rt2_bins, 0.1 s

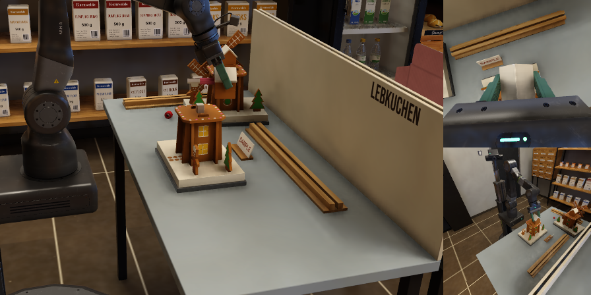R 535 -84 278, 43 -11 -90, -23 -97 1, 57. Base. Camera -9 -1570 775, 31 86 -40, 95 -32 4

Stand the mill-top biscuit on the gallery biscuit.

0 118 135 128 128 129 141 128 128 128 128
